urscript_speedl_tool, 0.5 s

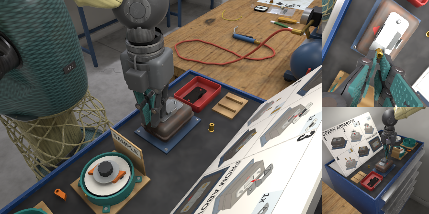R -34 348 370, 2 100 1, 90 -1 -44, 9. Camera 438, -4 67 74, 100 5 0

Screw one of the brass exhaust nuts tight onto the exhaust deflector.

speedl(in_tool([0.007, -0.021, 0.000, -0.01, 0.00, 1.09]), a=5)
rq_move(254)
